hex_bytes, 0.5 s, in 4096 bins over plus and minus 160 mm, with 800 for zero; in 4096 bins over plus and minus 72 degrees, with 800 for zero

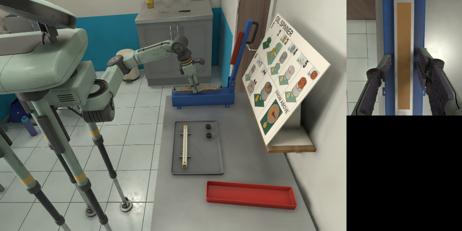R 72 674 1055, 30 95 -1, -5 0 -100, 44. Base. Camera 778, -5 63 77, 100 8 0

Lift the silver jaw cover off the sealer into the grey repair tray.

7FC7FC807800800800C8E800800800
